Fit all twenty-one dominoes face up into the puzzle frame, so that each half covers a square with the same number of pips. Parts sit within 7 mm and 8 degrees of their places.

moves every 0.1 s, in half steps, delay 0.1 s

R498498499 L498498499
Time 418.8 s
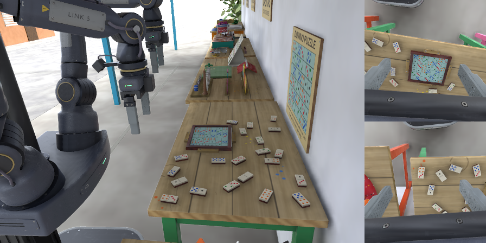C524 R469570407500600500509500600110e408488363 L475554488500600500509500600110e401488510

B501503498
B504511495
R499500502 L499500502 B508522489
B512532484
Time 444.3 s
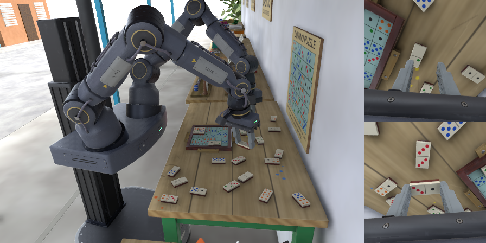C524 R542617456515597517423500564046e476513421 L562619499502600495592500539037e516512545

R426504589500440500500 L571498495497422497500e521524474
R432510581500446500500 L568500496498424496500
R443514564502456501500 L562500496500430497500
R454514550502466501500e513512503 L558498495500436497500
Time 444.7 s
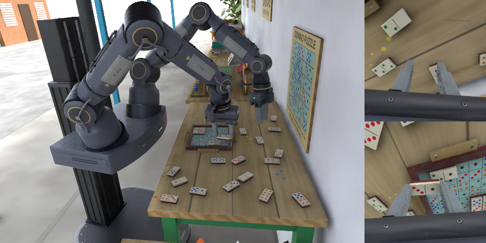C524 R529619473507597521405500531046e475512423 L576619498506600496562500579037e519515540

R471512533500478500500 L548502498500446497500
R482508519500488500500 L535508498500458497500
R490504510500494500500 L522508498498472499500
L514506498500484500500
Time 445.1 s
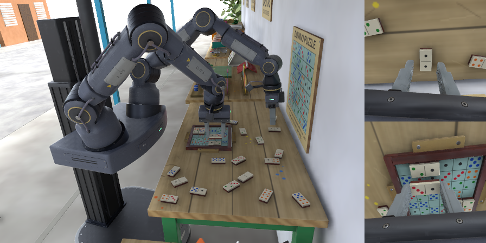C524 R523621479504597522401500517046e477514424 L586620498508600498529500596037e522520533

hold
R498498499
L497498500498500499500
hold
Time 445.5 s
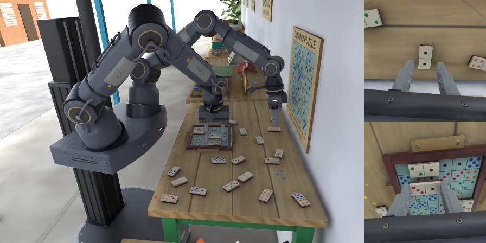C524 R523622479504597522401500516046e478514425 L587621498508600498524500597037e523522532

hold
R499502502 L498512499
R499506502 L498524499
R497514500 L499530502
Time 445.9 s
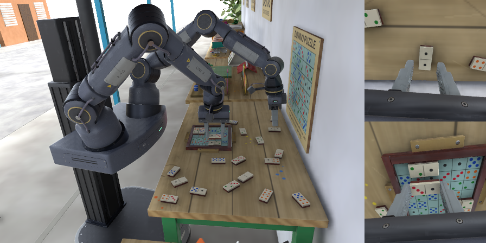C524 R523622479504597522401500517046e478514425 L587624497508600498524500597037e524523532

R498518499 L500526500
R497514497 L497520500
R498508496500498500510 L497512500501500498463
R497504497500498500507
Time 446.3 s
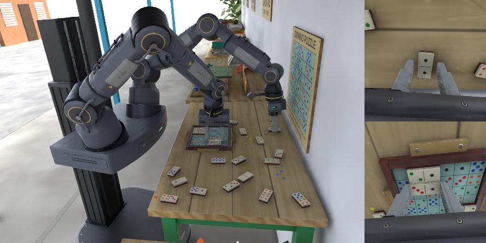C524 R523625479504597522401500516046e479515425 L587628498508600498524500597037e525525531

hold
hold
hold
hold
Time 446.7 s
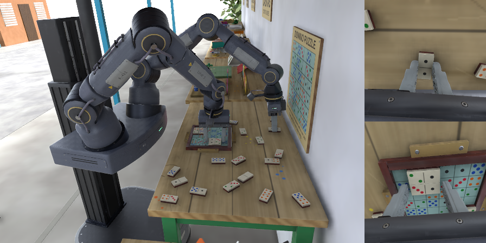C524 R523626479503597522401500516053e480516425 L587628498509600498524500597022e525526531

L498496499
R498490499 L498486499
R498478499500502500500 L498472499
R495468493500510500500 L494464498
R488464486498518499508 L488462498
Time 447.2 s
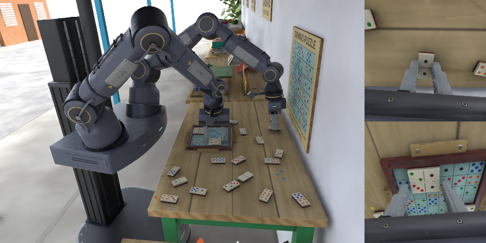C524 R523623478504597522402500517053e477513424 L587625497509600498524500597022e524523532

R480476471497534500500 L481462495500498500500
R474488459496552502500 L473466491
R469496447495566503500 L465480490
R464498440495574503500 L456492488
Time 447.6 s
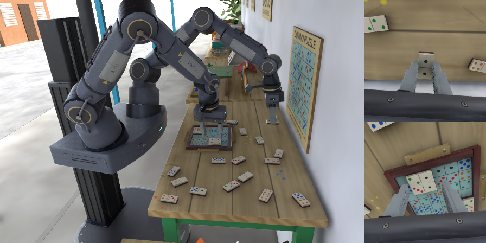C524 R520619473508598519409500541056e471507425 L583618496509600498523500597022e521518532

R460498435493580505500 L446498485500498500500
R460498435495580506500 L437498483
R460498435495580506500 L427498479502498501500
R462500436497576507500 L421498477
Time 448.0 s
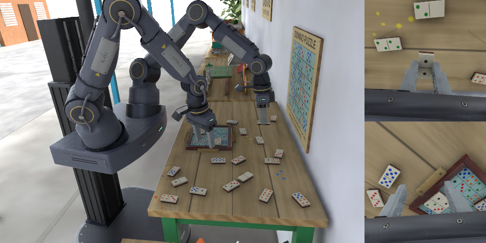C524 R512619459513599509446500584061e462499430 L572618493509600498522500598022e516512531

R463500437497576507500 L410500474500498500500
R462498436499580507500 L400498471499496502500
R461498437499578507500 L396498470
R462500436499578507500 L391498469500498500500
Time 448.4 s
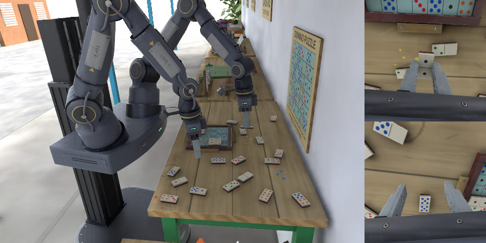C524 R503618443510600500509499600061e455494434 L551617487508600498520500598022e505503527

R462500436502578507500 L390498471500498500500
R461498437502578507500 L389500469500498500500
R462498441503574505500 L397506471500496500500e460484473
R466500447503566505500 L408510474
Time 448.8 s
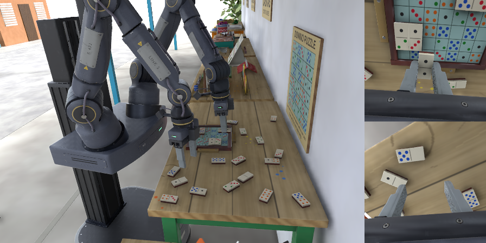C524 R495619430503600498563500578061e452493432 L527618480509600499518500598022e495498521

R474504456502552504500 L425514478
R479510465503542503500 L440514482
R486510479502528501500 L459512490500498503500
R492508488500516500500 L474508494
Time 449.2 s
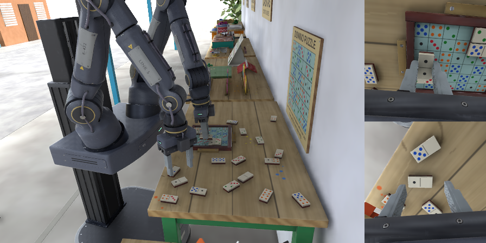C524 R490620421500600500586500552061e452493430 L513620476509600499517500598022e490497516

R495504496500508500500 L488504498500500500500
hold
hold
hold
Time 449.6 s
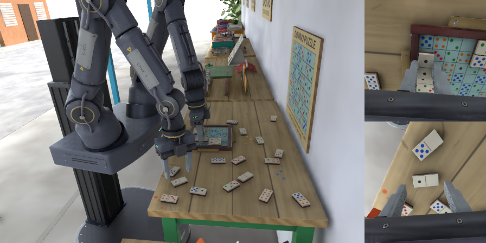C524 R489621419500600500590500544061e452494429 L510622475508600499517500599022e489497514

hold
hold
R500498503
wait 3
R499510502 L499502502
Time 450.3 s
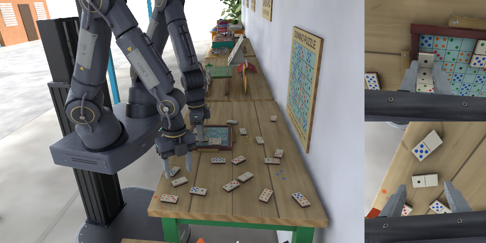C524 R489621420500600500590500544061e452494429 L510622475508600499517500599022e489497514

R499524504500498500500 L500506500
R499528504 L500514500
R499526502 L500518500
R499520502 L500516500
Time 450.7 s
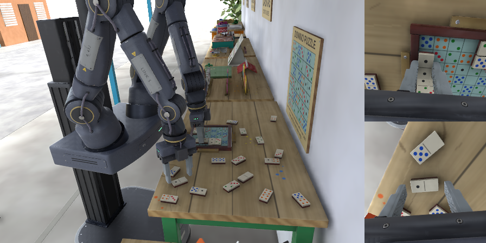C524 R489627420500600500589500545061e458497429 L510625475508600499517500599022e490498512

R499512502500500500460 L501510498498500499510
R499504502500500500460 L501504498498498499507
R499500502500500500460
R499500502500500500460 L499498502500500500500
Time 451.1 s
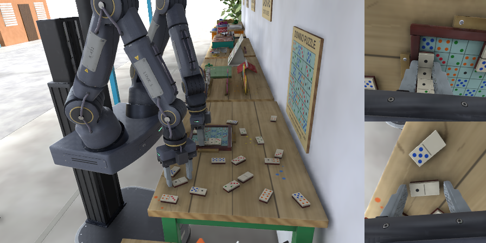C524 R489628420500600500589500545052e459498428 L511626474509600499516500599030e490499510

R499498502498500499460 L499498502
R500498500498500499490
R498496499500500500490 L499498502
R497486500500500500490 L499490502
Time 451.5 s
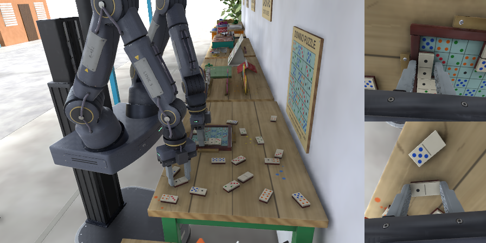C524 R489628420500600500589500545046e459498429 L511626475509600499516500599029e490499511

R499474504500498500500 L499478502
R503466513500492500500 L502468510500502500500
R510462523500482500500 L508464525500502500525
R520464545500464500500 L520460549500504500500
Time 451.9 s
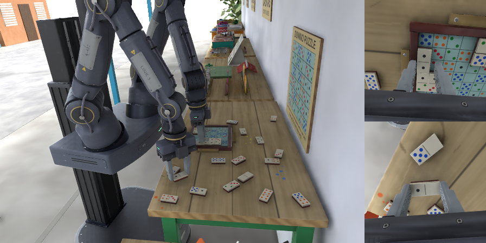C524 R489623422500600500587500549046e455495430 L511621476509600499517500599029e489497514

R530468565500448500500 L529458569500508500500
R536480583500434500500 L535460587500510500500
R538494593500426500500 L538462597500510500500
R542500598500420500500 L541460602500512500500
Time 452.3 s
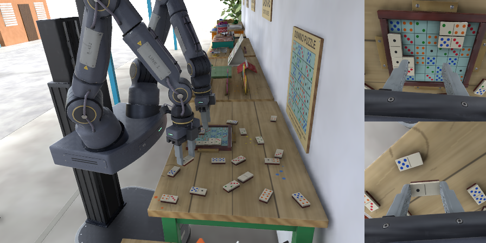C524 R497618439500600499553501585046e455493436 L519612494508600498523500597054e488491537

R542500595501424498500 L541460599500512500500
R540498597503422500500 L539460601501510498500
R540498597502422501500 L539460601501510498500
R540500594500424500500 L539460598502510501500
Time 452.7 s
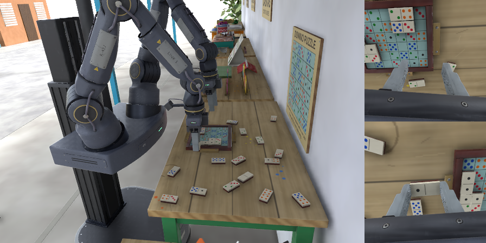C524 R507618460500600500498500600046e463497441 L528603516508600497532500595054e482489555

R542500595501422498500 L542460601502510501500
R541498592501424498500 L540464597501512498500
R542498595501422498500 L539468598501512498500
R540500594500424500500 L537480591500510500500
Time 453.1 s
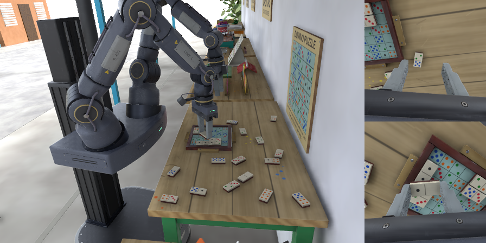C524 R515618478500600500448500586046e470502446 L536596535508600496538501592054e476489563

R538500593500424500500 L533492583501510498500
R536504586503428500500 L527500568503508500500
R536510580503434500500 L520500555503506500500
R530516565501446498500 L514498534500504500500
